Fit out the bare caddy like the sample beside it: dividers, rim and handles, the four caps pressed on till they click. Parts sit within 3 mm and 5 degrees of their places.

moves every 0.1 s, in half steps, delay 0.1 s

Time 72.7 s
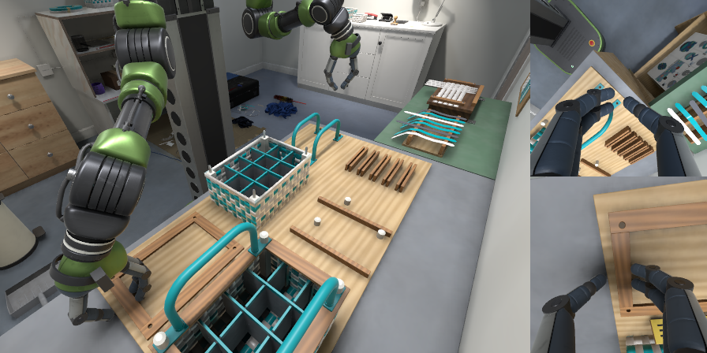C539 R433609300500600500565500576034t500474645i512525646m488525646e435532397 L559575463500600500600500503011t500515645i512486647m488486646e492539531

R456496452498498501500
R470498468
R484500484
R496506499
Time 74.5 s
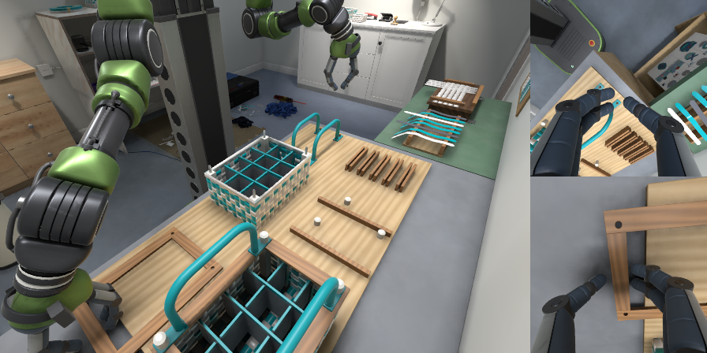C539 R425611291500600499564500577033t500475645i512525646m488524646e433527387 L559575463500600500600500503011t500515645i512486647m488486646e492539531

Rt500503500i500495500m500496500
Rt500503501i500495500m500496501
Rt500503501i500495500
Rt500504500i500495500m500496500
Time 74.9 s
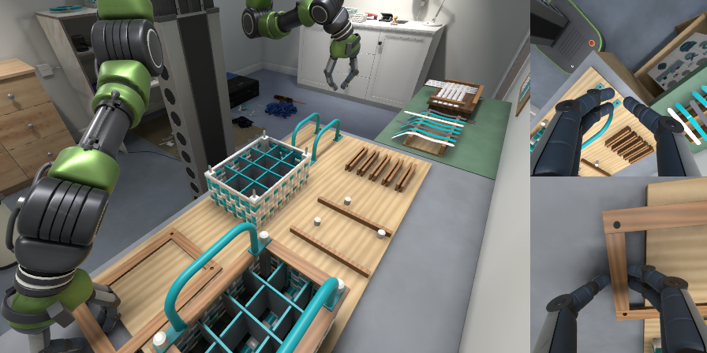C539 R425611291500600499564500577022t500480645i512518647m488519647e433527387 L559575463500600500600500503011t500515645i512486647m488486646e492539531

Rt500501500i500499500m500494500
hold
Rt500506498i500495498m500496498
Rt500517493i500487495m500489495
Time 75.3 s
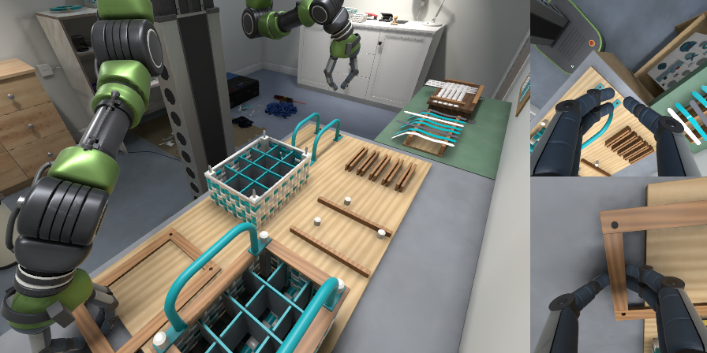C539 R425611291500600499564500577018t500481645i512516646m488516647e433527387 L559575463500600500600500503011t500515645i512486647m488486646e492539531

Rt500527487i500480491m500482491
R499486503t500527486i500479491m500480491
R499468504t500526487
R501446504500500500500m500480491
R503428508t500525488
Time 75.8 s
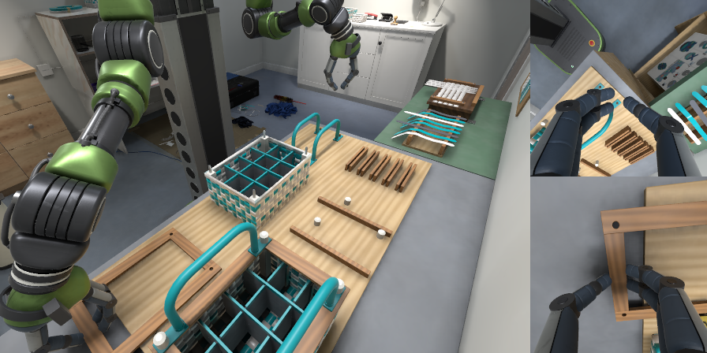C539 R425606291500600499564501577016t500483644i512516646m488516646e433528388 L559575463500600500600500503011t500515645i512486647m488486646e492539531

R510412518504500499500i500478491m500479491
R521398531505500496500
R536396551508500493500
R549402568509500490500
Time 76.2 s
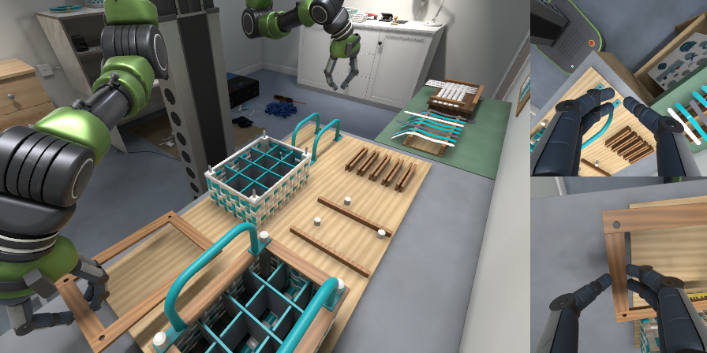C539 R428590295502600501564498577016t500483644i512517647m488517646e433531394 L559575463500600500600500503011t500515645i512486647m488486646e492539531

R560418583509498490500
R570434592509496490500
R578450598508496493500
R581464601506496494500
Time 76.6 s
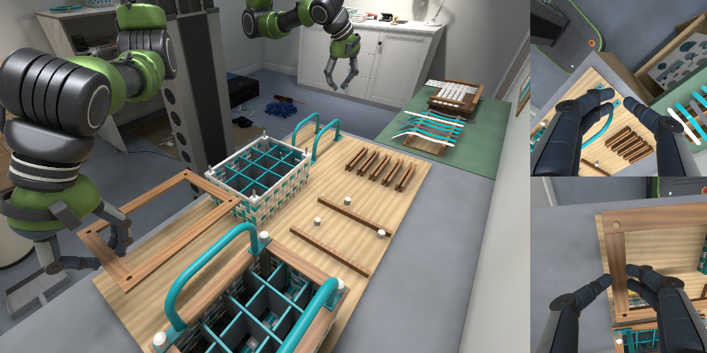C539 R440577310507600506562491578016t500483644i512517647m488517646e435535405 L559575463500600500600500503011t500515645i512486647m488486646e492539531

R584476603505498496500
R586484604503498497500t500523489i500477490
R588490603
R589496605
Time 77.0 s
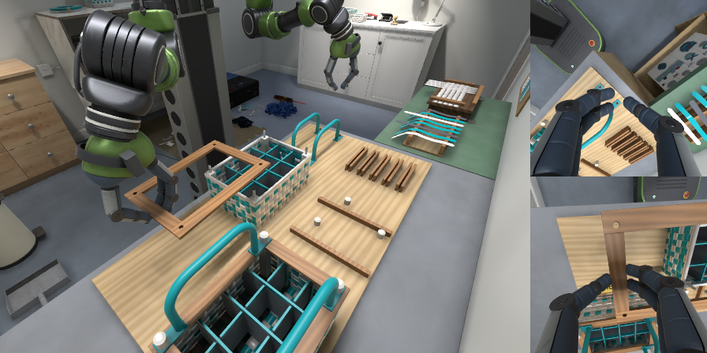C539 R453574326508599507561489578016t500483644i512517647m488517646e436538414 L559575463500600500600500503011t500515645i512486647m488486646e492539531

R588500603500500500500
R588502603499502503500
R582504599499504503500
R575510589501504502500
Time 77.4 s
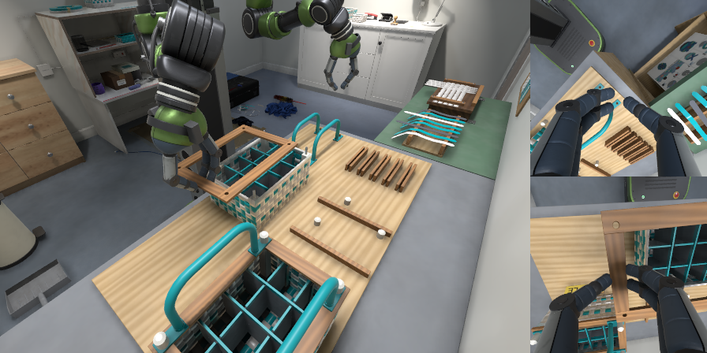C539 R470574346507600506562491578016t500483644i512516647m488517646e434540428 L559575463500600500600500503011t500515645i512486647m488486646e492539531

R557518567501504502500
R533526540
R515526518
R502520506
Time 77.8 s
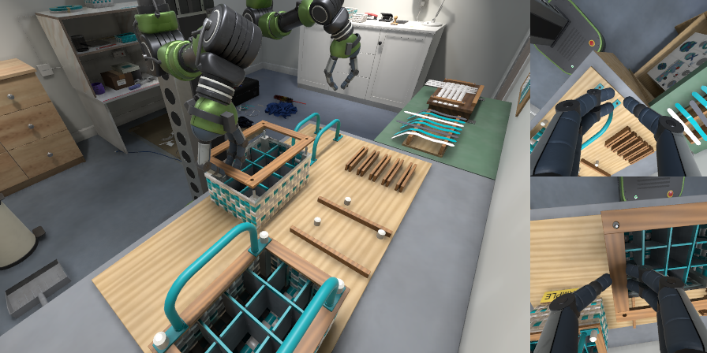C539 R478578355505600506563492577016t500483644i512516647m488517646e433540431 L559575463500600500600500503011t500515645i512486647m488486646e492539531

R499512503
R499504503501500497500
hold
hold
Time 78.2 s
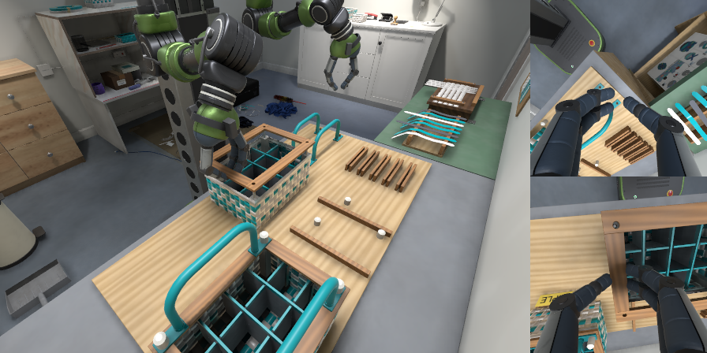C539 R478580355506600506563491577016t500483644i512516647m488517646e433540431 L559575463500600500600500503011t500515645i512486647m488486646e492539531

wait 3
R498500501
Rt500523490i500477489m500478490
R498500501
hold
hold
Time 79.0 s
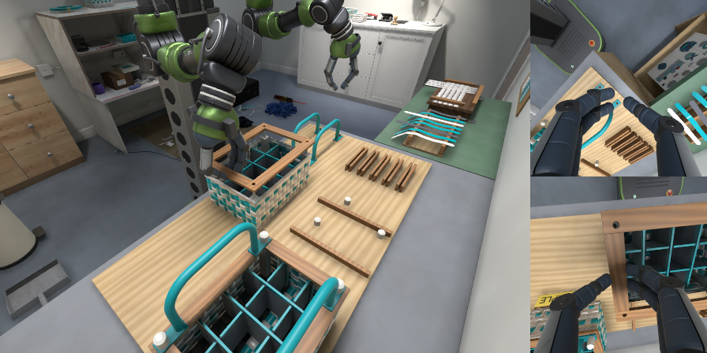C539 R478580355506600507563491577016t500483644i512516647m488516646e433540431 L559575463500600500600500503011t500515645i512486647m488486646e492539531

R498502501501500502500
R497506499
R499506498503500501500
R499504498503500501500
hold
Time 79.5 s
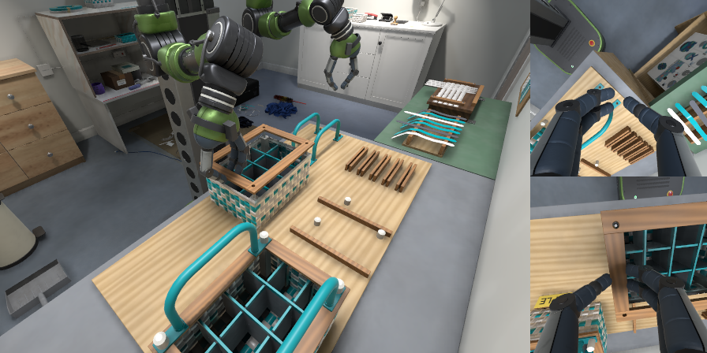C539 R478581355505600507564491577016t500483644i512516647m488516646e433540431 L559575463500600500600500503011t500515645i512486647m488486646e492539531

R499500503
hold
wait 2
R499504503
R499510503
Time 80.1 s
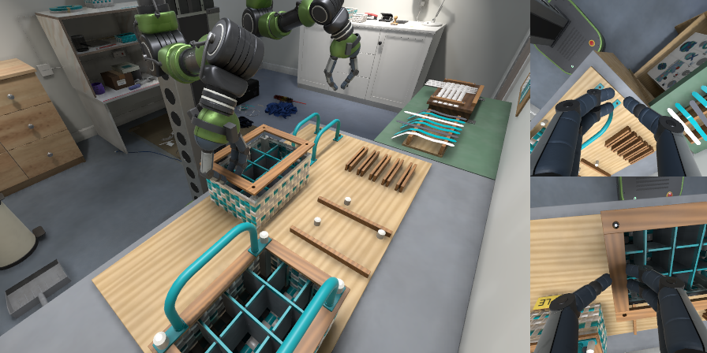C539 R478581355505600508564491577016t500483644i512516647m488516646e433540430 L559575463500600500600500503011t500515645i512486647m488486646e492539531

R499518503498500501500
R499520503
R499524503497500503500
R499522503
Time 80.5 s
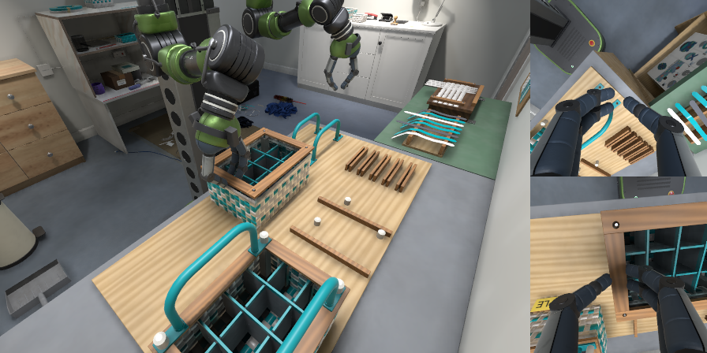C539 R478584355505600507564492577016t500483644i512516647m488516646e433540431 L559575463500600500600500503011t500515645i512486647m488486646e492539531

R499516503
R499506503498500501500t500522491
hold
hold
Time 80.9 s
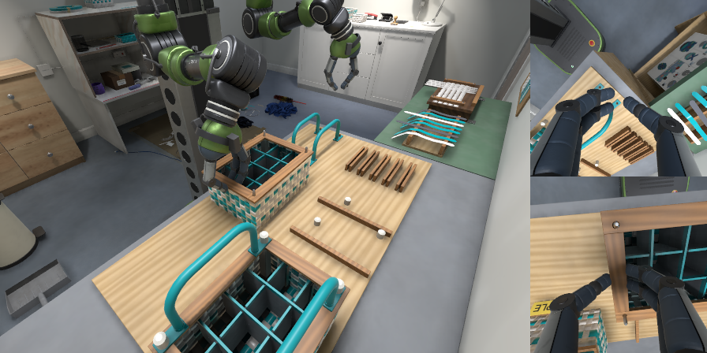C539 R478587355503600506564494577016t500483644i512516646m488516646e432540432 L559575463500600500600500503011t500515645i512486647m488486646e492539531

hold
Rt500512496i500488496m500489496 L491496480499510503500t500506500i500493500m500493500
Rt500501500i500500501m500500501 L483492457499522504500
Rt500499500i500502500m500502500 L473490427501538508500t500506500i500494500
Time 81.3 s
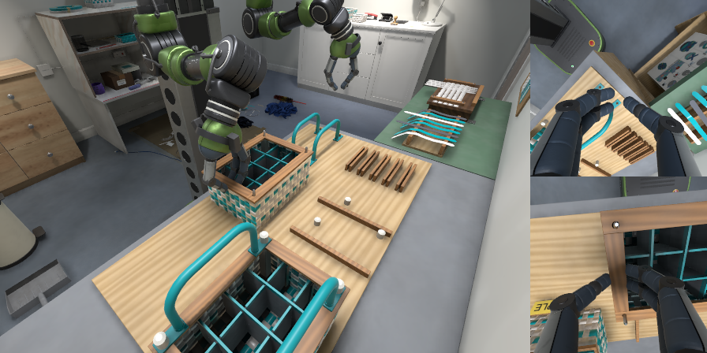C539 R478587355503600505564494577017t500482645i512516646m488516646e432540432 L559575461499600500600501500016t500517646i512484647m488484646e494539530

R500496500t500497500i500503500m500503500 L466488408501548510500
R498478501t500496500i500503499m500503499 L462490395502554512500
R492456501500498500500t500494500i500507499m500507499 L460492389502556512500
R466444499498492501500i500506500m500506500 L460498389504558511500
